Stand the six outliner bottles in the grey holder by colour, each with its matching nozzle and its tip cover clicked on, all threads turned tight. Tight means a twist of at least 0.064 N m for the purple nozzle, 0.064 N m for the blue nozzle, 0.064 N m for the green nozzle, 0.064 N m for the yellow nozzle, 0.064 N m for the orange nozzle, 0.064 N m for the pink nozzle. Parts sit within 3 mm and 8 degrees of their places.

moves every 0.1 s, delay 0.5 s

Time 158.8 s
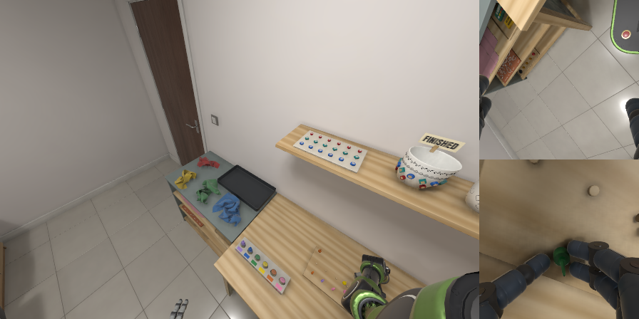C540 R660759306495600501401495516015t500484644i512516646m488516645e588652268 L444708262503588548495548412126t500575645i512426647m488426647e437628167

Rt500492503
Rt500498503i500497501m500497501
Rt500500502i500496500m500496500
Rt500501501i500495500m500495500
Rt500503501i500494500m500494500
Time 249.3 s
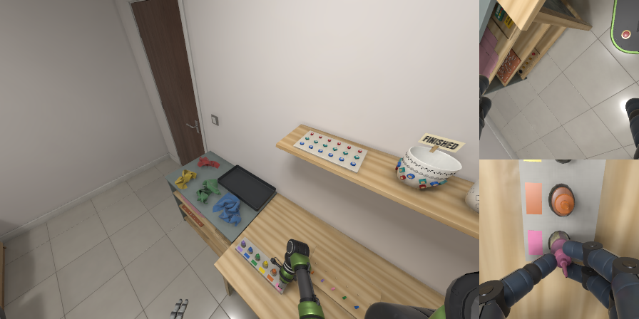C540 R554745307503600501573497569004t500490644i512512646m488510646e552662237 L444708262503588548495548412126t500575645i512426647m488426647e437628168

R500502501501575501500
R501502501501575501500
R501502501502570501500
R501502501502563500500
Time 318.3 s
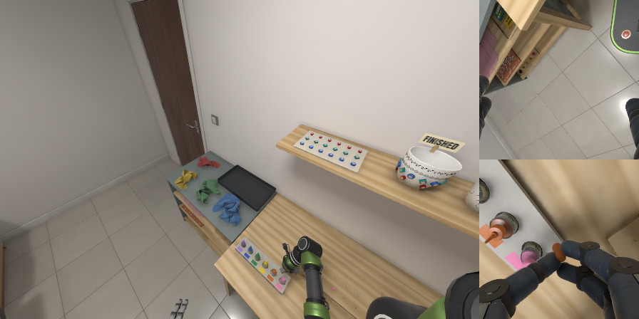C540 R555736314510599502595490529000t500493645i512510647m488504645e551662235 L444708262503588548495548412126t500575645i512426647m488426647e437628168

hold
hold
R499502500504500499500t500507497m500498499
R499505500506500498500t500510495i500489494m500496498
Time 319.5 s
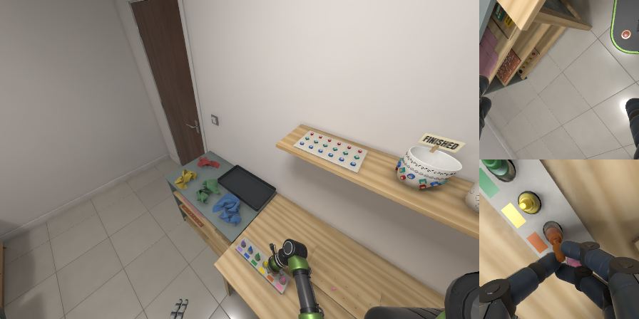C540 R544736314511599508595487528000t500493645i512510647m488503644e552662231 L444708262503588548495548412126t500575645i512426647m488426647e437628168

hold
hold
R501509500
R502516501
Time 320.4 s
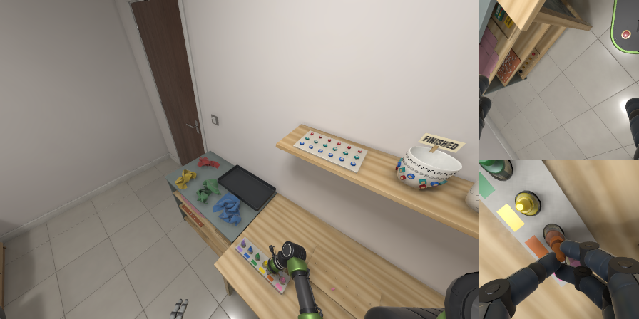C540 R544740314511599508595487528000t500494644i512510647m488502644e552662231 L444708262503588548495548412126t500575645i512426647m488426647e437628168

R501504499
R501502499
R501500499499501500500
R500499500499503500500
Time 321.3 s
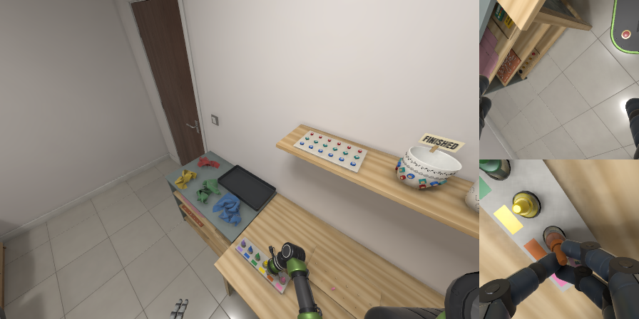C540 R545742314511599509595487528000t500494644i512510647m488502644e553662232 L444708262503588548495548413126t500575645i512426647m488426647e437628168

R500501500t500507497i500485493
hold
hold
R500500500t500504499i500492497m500499500
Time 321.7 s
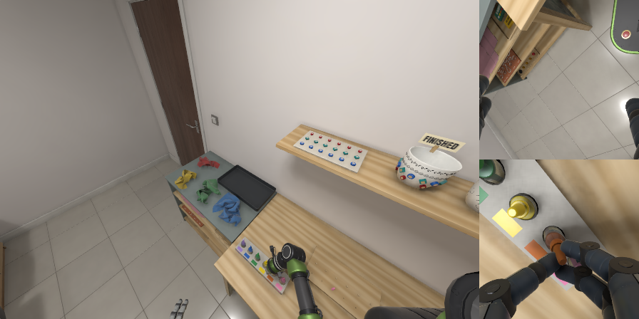C540 R544742314512599508597487520000t500494645i512510647m488502644e552662231 L444708262503588548495548412126t500575645i512426647m488426647e437628168

Rt500501500i500500501m500500501
R500499500t500499500i500502500m500502500
R500497500t500497500i500503500m500503500
R501487500499500500500t500496500i500503499m500504500
R503474500498500501500t500492500i500506499m500508501
R512459498t500493500i500503499m500509501
R524454495498500501500m500508501
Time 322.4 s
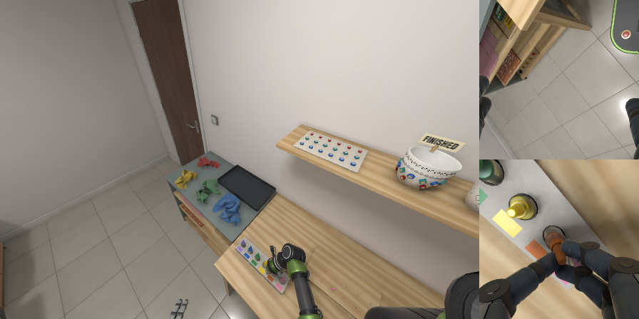C540 R544742314512599507597487519000t500493645i512511648m488503645e552662230 L444708262503588548495548412126t500575645i512426647m488426647e437628168

R545471490497500501500m500505501
R563495486497501501500m500503501
R577515483497501501500
R583524482497501501500
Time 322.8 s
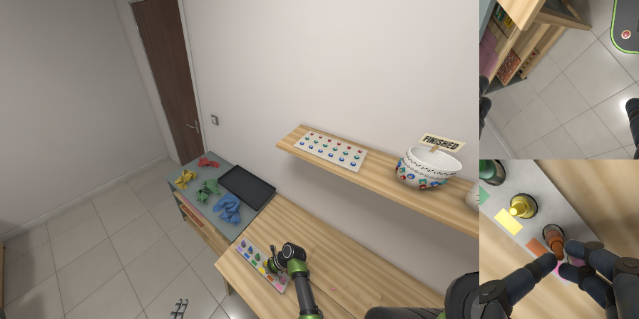C540 R545737314511599506597487519008t500487645i512516647m488508645e552661229 L444708262503588548495548412126t500575645i512426647m488426647e437628168

R585528481
R585529481m500501500
R585529480499501499500
R585528480
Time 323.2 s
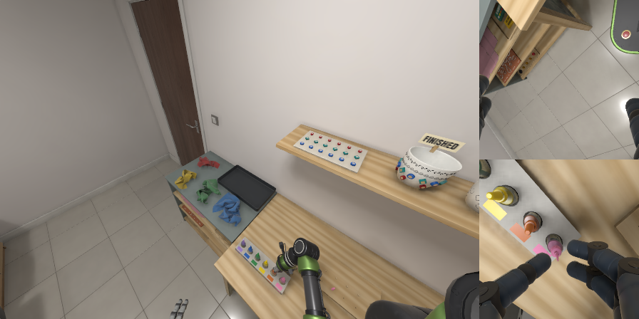C540 R559729311510599504598490519015t500484645i512516647m488515646e549661230 L444708262503588548495548413126t500575645i512426647m488426647e437628168

R582527480
R576526481
R561523485
R545519489
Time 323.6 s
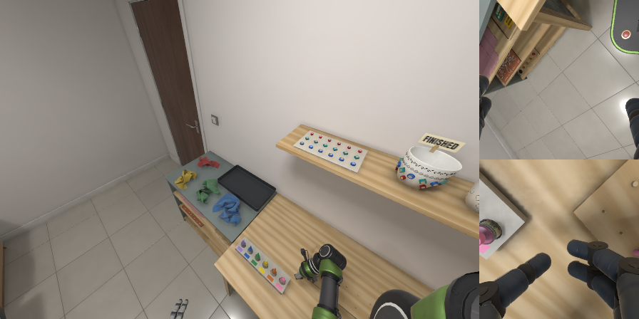C540 R582737306508600502598492518015t500483645i512516647m488515646e548662237 L444708262503588548495548412126t500575645i512426647m488426647e437628168

R527513493
hold
hold
hold
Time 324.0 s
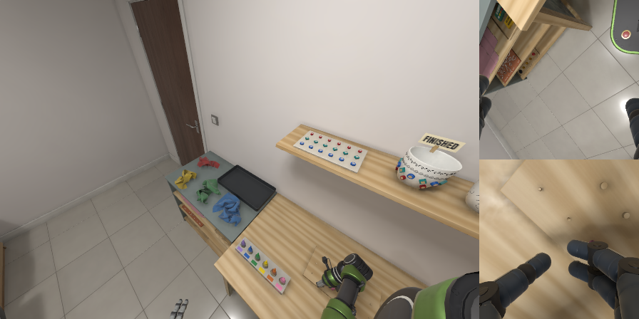C540 R607745300508600502598491518016t500483645i512516647m488516646e558662248 L444708262503588548495548412126t500575645i512426647m488426647e437628168

hold
hold
R500506500
R500512500
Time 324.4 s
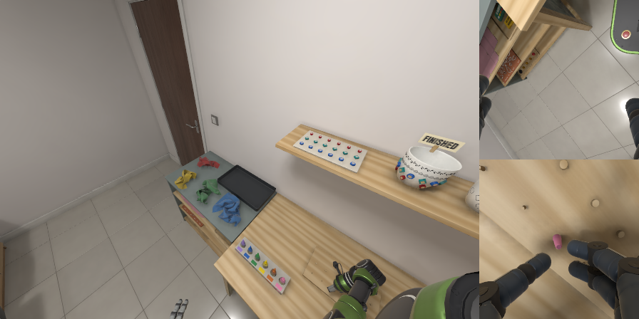C540 R618750297509600502598491518016t500483645i512516647m488516646e565661253 L444708262503588548495548412126t500575645i512426647m488426647e437628167

R500516500
R500515500
R499513500
R499510500
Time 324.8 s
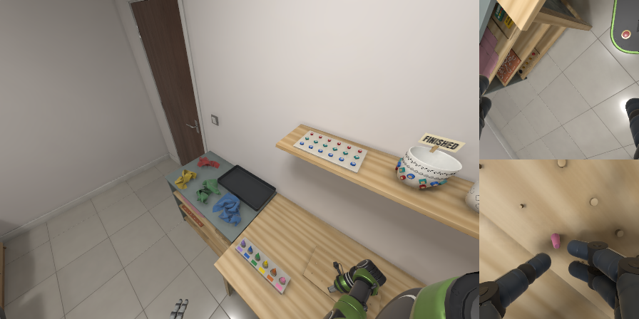C540 R619751297509600502598491518016t500483645i512516647m488516646e566661253 L444708262503588548495548412126t500575645i512426647m488426647e437628168

R499506500
hold
hold
hold
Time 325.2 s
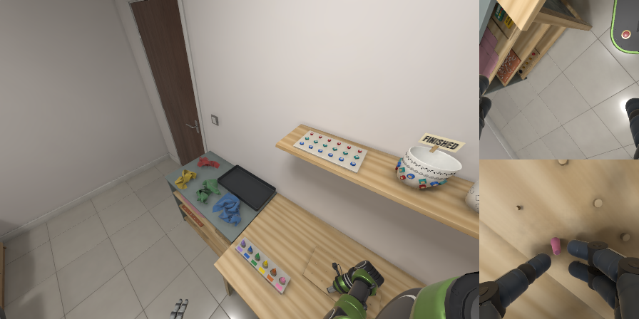C540 R619755297509600502598491518016t500483645i512516647m488516646e567661254 L444708262503588548495548412126t500575645i512426647m488426647e437628168

Rt500503500i500496500m500496500
Rt500504500i500495500
Ri500495500m500496500
Rt500504500i500495500m500495500
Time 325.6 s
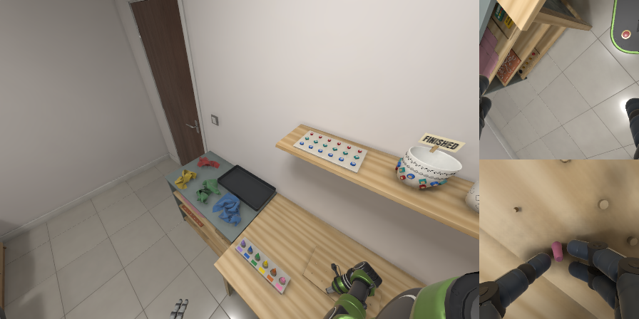C540 R619757297509600502598491518016t500483645i512516647m488516646e569660255 L444708262503588548495548412126t500575645i512426647m488426647e437628168

Rt500504500i500495500
Rt500504500i500495500m500495500
Rt500502500i500499500m500495500
Rt500499500m500495500
Rt500503499i500496498m500499499
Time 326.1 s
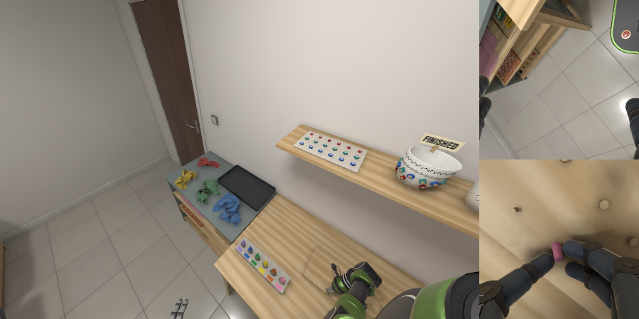C540 R619757297509600502598491518007t500488645i512511647m488511646e569660255 L444708262503588548495548412126t500575645i512426647m488426647e437628168

Rt500506497i500493497m500498498
Rt500508497i500493497m500498498
Ri500493497
Rt500505498i500492497
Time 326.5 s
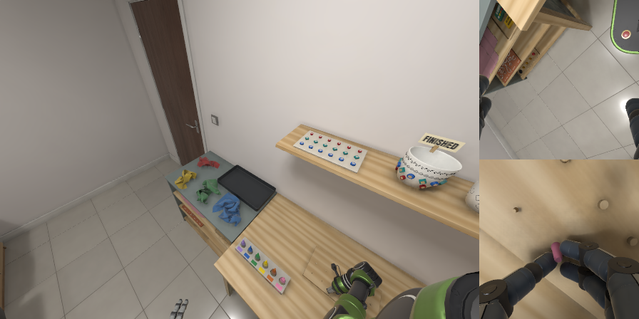C540 R619757297509600502598491518002t500490646i512510647m488507647e569660255 L444708262503588548495548412126t500575645i512426647m488426647e437628168

hold
R500499500
R499493500
R497486500
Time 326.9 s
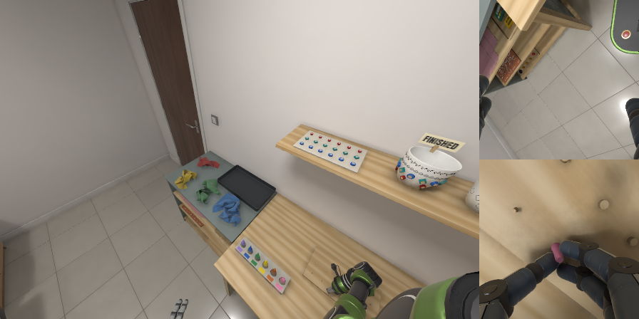C540 R619757297509600502598491518000t500492644i512509647m488504645e569660255 L444708262503588548495548412126t500575645i512426647m488426647e437628168

R484480502
R467478503
R446476506500501500500
R430474507
R420472508
R416472509
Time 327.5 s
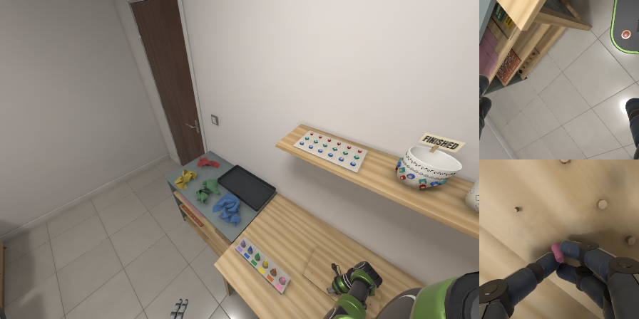C540 R619755297509600502598490518000t500492644i512509647m488504645e566661253 L444708262503588548495548412126t500575645i512426647m488426647e437628168

R415472509
R415473509500501501500
R418475508
R423478507
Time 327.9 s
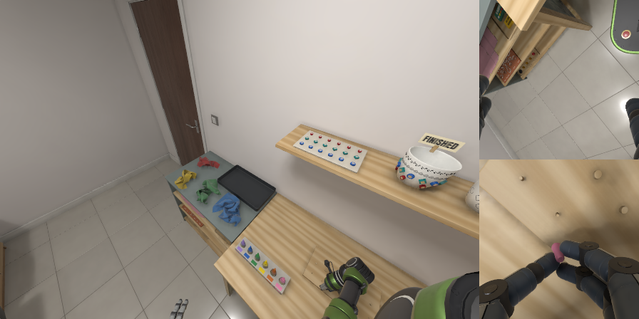C540 R602748299510600501598490517000t500492644i512509647m488504645e553662244 L444708262503588548495548412126t500575645i512426647m488426647e437628168

R437484506501501501500
R452490505
R470495503
hold
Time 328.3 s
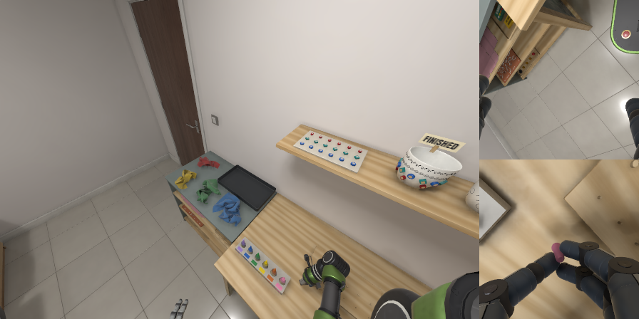C540 R580740302511599501598489517000t500492644i512509647m488504645e547662234 L444708262503588548495548412126t500575645i512426647m488426647e437628168

hold
hold
R500500500500500501500
hold
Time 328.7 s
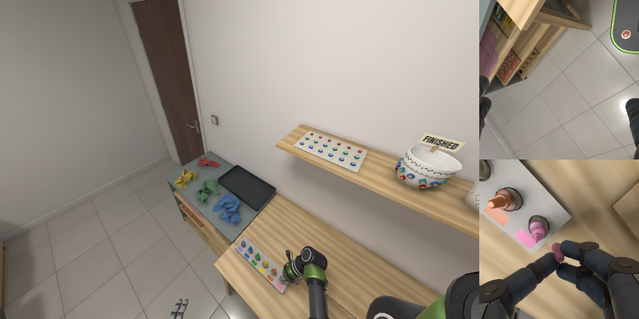C540 R557734305511599501598489516000t500492644i512509647m488504645e548660224 L444708262503588548495548412126t500575645i512426647m488426647e437628168

Rt500505498i500490496m500498499
R500502500502500499500t500508496i500488495m500496498
R500505501503500497500
R500509500503500497500
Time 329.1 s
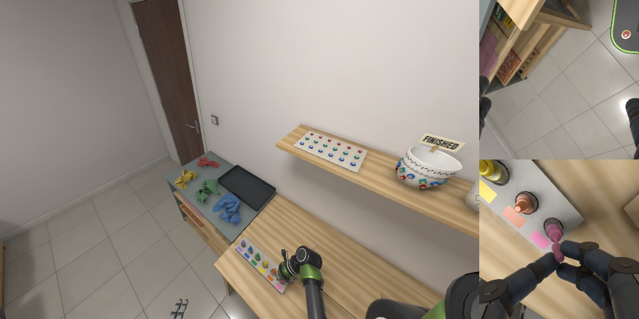C540 R554733305510599502598490515000t500492644i512509647m488504645e549660224 L444708262503588548495548412126t500575645i512426647m488426647e437628168

R500511500
R500513500i500488495
R500512500
R500510501501500500500
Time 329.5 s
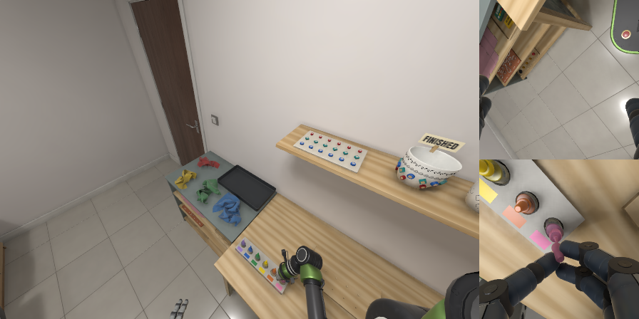C540 R554734305510599502598490515000t500492644i512509647m488502644e548660223 L444708262503588548495548412126t500575645i512426647m488426647e437628168

R500507501
R500504500
R500502500
hold
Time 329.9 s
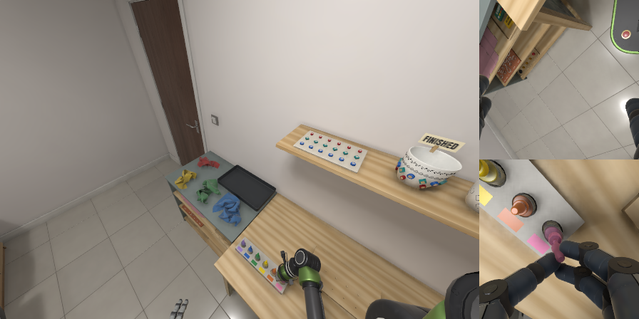C540 R554737305512599504598487515000t500492644i512509647m488502644e549660223 L444708262503588548495548412126t500575645i512426647m488426647e437628168

hold
hold
R499509500
R499516500
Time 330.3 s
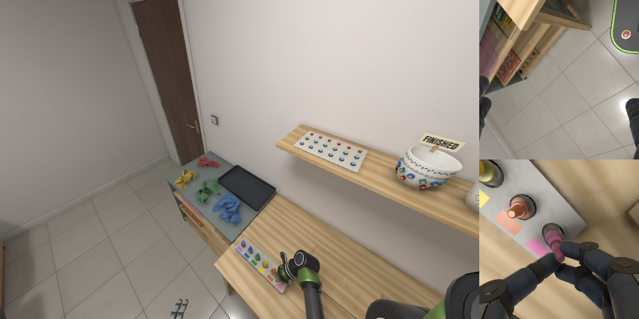C540 R554739305512599505598487515000t500492644i512509647m488502644e549660223 L444708262503588548495548412126t500575645i512426647m488426647e437628168

R499516500
R501513499
Rt500506499
hold
R501505500
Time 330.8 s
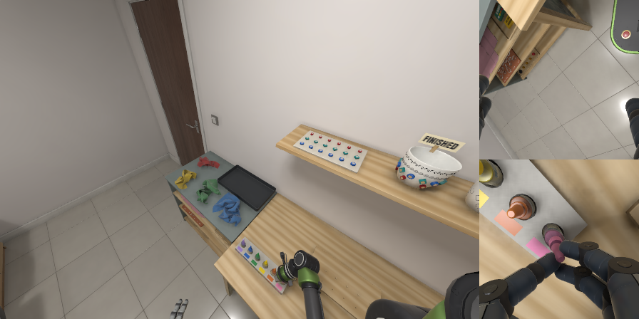C540 R554740305512599505598487515000t500492644i512509647m488502644e549660223 L444708262503588548495548412126t500575645i512426647m488426647e437628168

hold
Rt500504498i500485493
Ri500486494
hold
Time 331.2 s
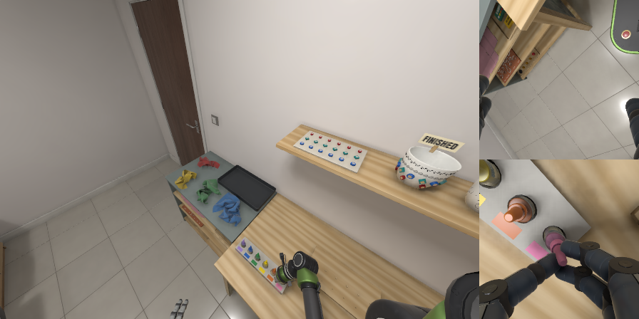C540 R554743306512599506598487515000t500494643i512510647m488502644e549660225 L444708262503588548495548413126t500575645i512426647m488426647e437628168

Rt500503499i500490496m500498499
R501504499t500501500i500496499m500499500
R500503499t500499500i500501500m500501500
R501502499t500498500i500502500m500502500
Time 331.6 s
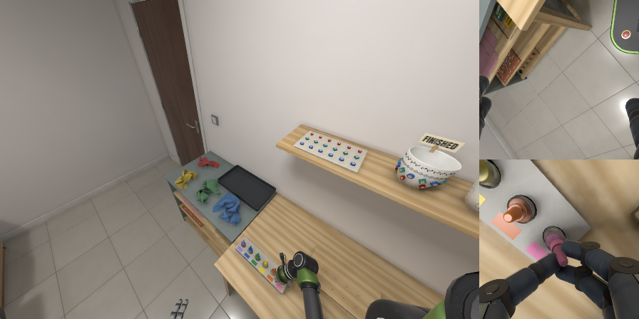C540 R554743306512599506598487515000t500494643i512510647m488502644e549660225 L444708262503588548495548413126t500575645i512426647m488426647e437628168

R501501500t500496501i500503500m500504500
R501500500t500495501i500504500m500505500
R500495501t500485502i500511499m500515502
R500485500499500501500t500477501i500518499m500524502
R501472500499503502500t500472501i500523499m500527502
R504460502499518504500t500478501i500521500m500526501
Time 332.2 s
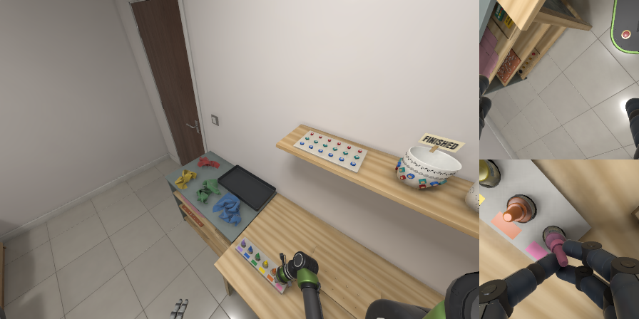C540 R554743305512599505598487515000t500492643i512513647m488504644e549660224 L444708262503588548495548413126t500575645i512426647m488426647e437628168

R508452506500536504500
R515454511500553505500t500494500
R521461516500563505500
R527470519500568505500
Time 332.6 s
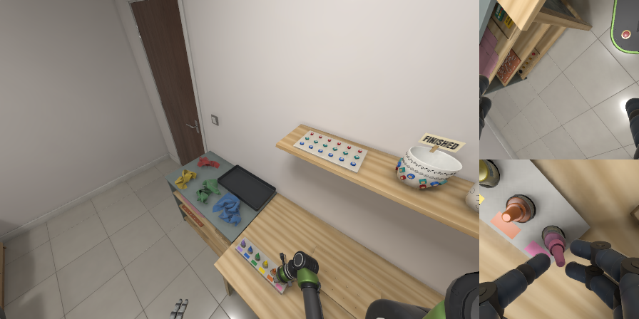C540 R554742305512599505598487515024t500479645i512522647m488517646e549660224 L444708262503588548495548412126t500575645i512426647m488426647e437628168

R530475521500570504500
R532478523500570503500
R534480524501568501500
R532483523501558500500
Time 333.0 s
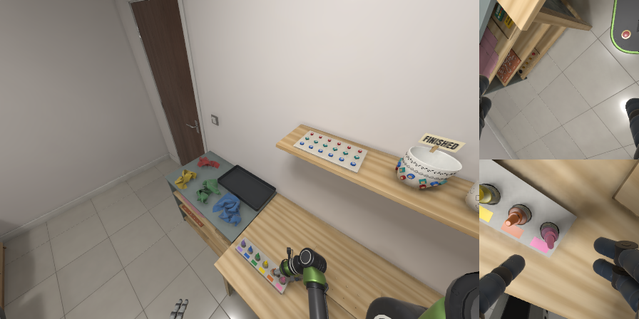C540 R557729307509600501599491485067t500457646i512542647m488541647e547660221 L444708262503588548495548412126t500575645i512426647m488426647e437628168

R528486520501546499500
R519491514501529499500
R510495507
hold
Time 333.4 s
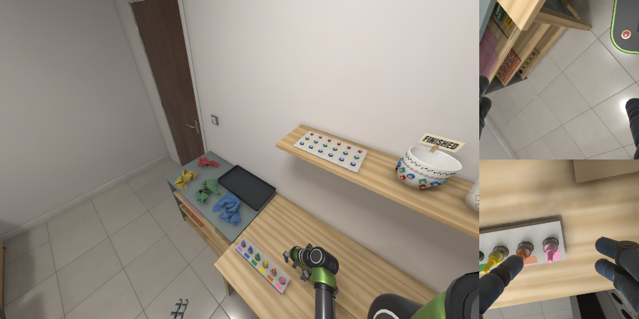C540 R567719313502600495554495416069t500456645i512543647m488542647e544659221 L444708262503588548495548412126t500575645i512426647m488426647e437628168

hold
hold
R500500500500500500500
R499500500500499500500t500504500i500496500m500496500
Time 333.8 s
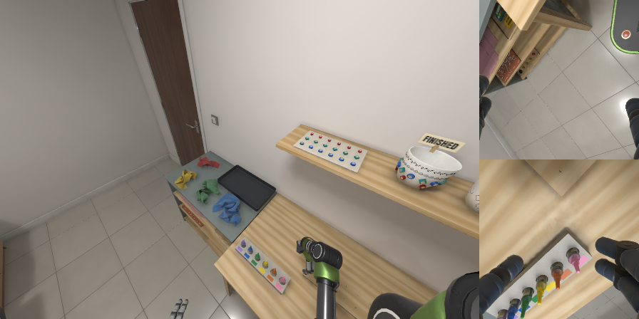C540 R574715319500600495511495401069t500456645i512543647m488542647e545660224 L444708262503588548495548412126t500575645i512426647m488426647e437628168

R492502499500492500500t500512500i500488500m500488500
R483505498500482500500t500512500i500488500m500488500
R474510497500466500500t500512500i500488500m500488500
R469514496500451500500t500501500i500499500m500499500
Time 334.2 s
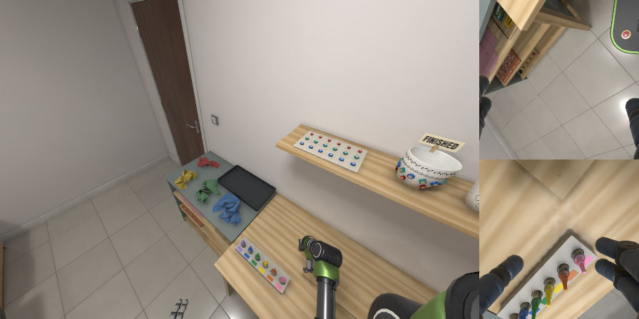C540 R575714319500600496506496400069t500456645i512543647m488542647e545660224 L444708262503588548495548412126t500575645i512426647m488426647e437628168

R468516496500439500500t500505499i500496499m500496499
R468517497500432501500t500505500i500495500m500495500
R469517497500429501500t500505500i500495500m500495500
R469517497500427502500t500503500i500496500m500496500
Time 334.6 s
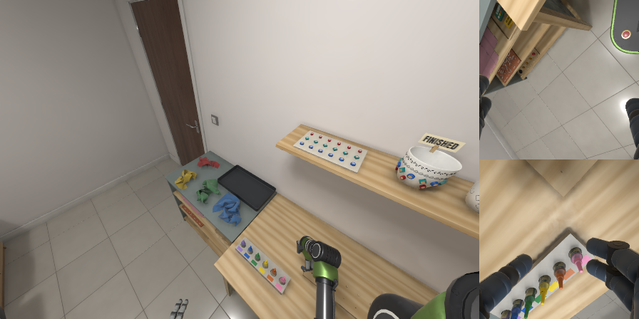C540 R572715319501600496517496402049t500467646i512533647m488532647e545660223 L444708262503588548495548412126t500575645i512426647m488426647e437628168

R469517497500427502500t500504499i500497499m500497499
R469518496500427502500t500501500i500498500m500499500
R469519496499429501500t500503500i500497500m500498500
R470520496499435501500t500499501i500501501m500501501
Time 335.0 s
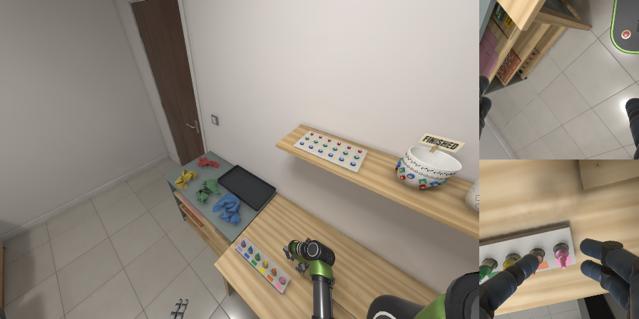C540 R562721318505600497579494439036t500474645i512526647m488526646e547661227 L444708262503588548495548412126t500575645i512426647m488426647e437628168

R473519496499448501500i500501500m500500501
R477517496499462501500i500501500
R485512498499478501500
hold
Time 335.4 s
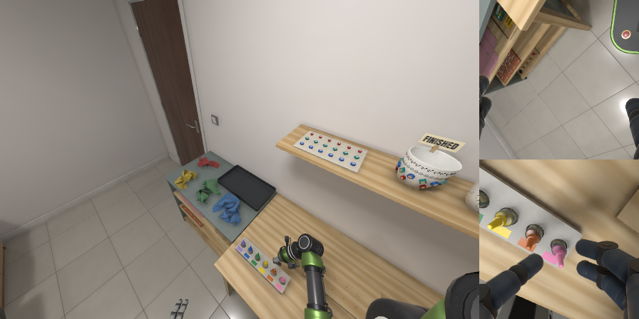C540 R553726317505600501600495504031t500476645i512524646m488524646e550662232 L444708262503588548495548412126t500575645i512426647m488426647e437628168

R497502500500496501500
hold
R500500499
hold
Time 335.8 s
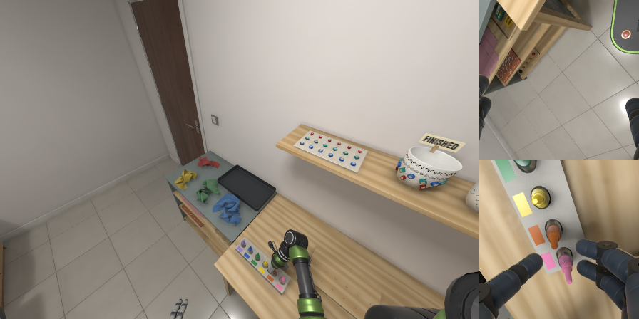C540 R544733315504600503581495559032t500475646i512524646m488524647e553662239 L444708262503588548495548412126t500575645i512426647m488426647e437628167

R501501499
R501508500
R501516500
R501523500
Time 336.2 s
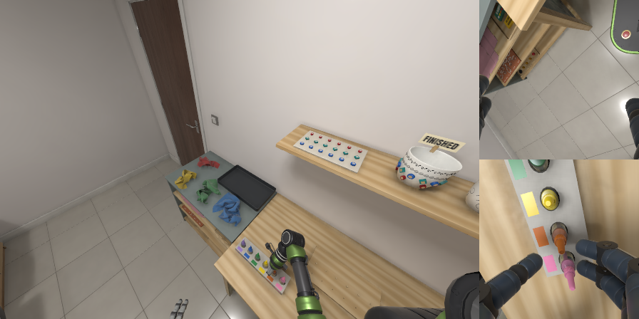C540 R543733315503600503579496561032t500475646i512524646m488524647e553662240 L444708262503588548495548412126t500575645i512426647m488426647e437628168

R501526499
R501527499
R501527499
R500525499
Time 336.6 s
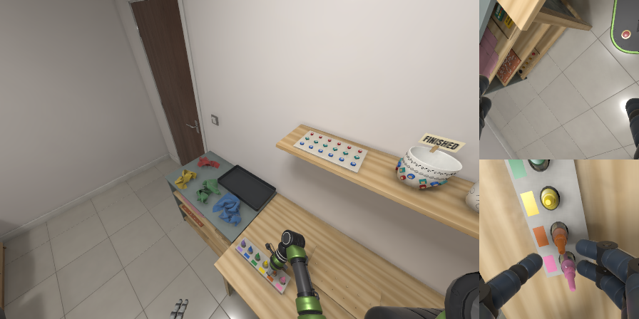C540 R544734315503600503579496561032t500475646i512524646m488524647e553662240 L444708262503588548495548412126t500575645i512426647m488426647e437628168

R500523500
R500519500
R500515500
hold
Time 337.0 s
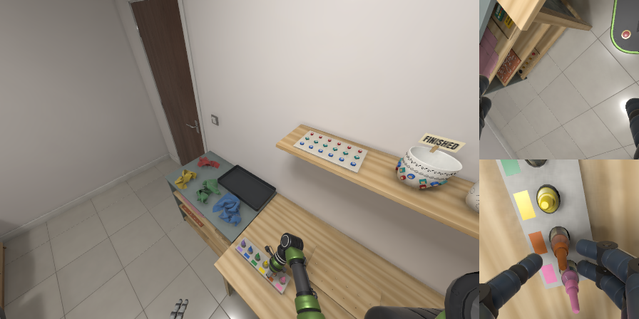C540 R544744315503600502579496561032t500475646i512524646m488524647e553662242 L444708262503588548495548412126t500575645i512426647m488426647e437628168

hold
hold
hold
R500501500t500505499i500496500m500495499
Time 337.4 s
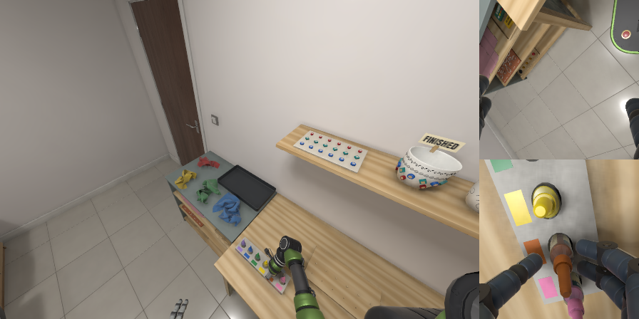C540 R544750315503600503579496561032t500475646i512524646m488524647e553662244 L444708262503588548495548412126t500575645i512426647m488426647e437628168

Ri500495500m500494499
R500502500t500505500m500494500
R500502500500499500500t500504500i500495500m500495500
R500502499500495500500t500504500i500495500m500495500
R500501499500489500500t500505500i500495500m500495500
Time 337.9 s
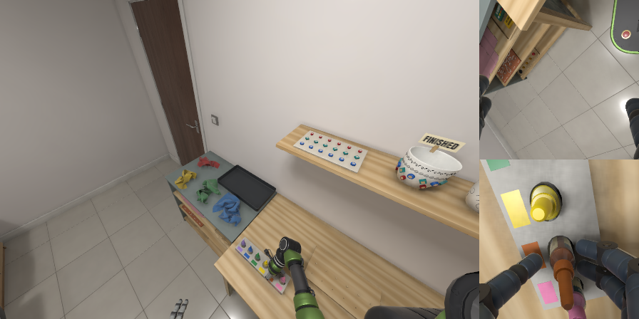C540 R544751315503600503579496561031t500476646i512524646m488523647e553662245 L444708262503588548495548412126t500575645i512426647m488426647e437628168

R500501499500485500500t500501500i500499500m500499500
R500501499500484500500t500505498i500496498m500496498
R500501499500488500500t500509496i500492497m500492497
Rt500512495i500489496m500490496
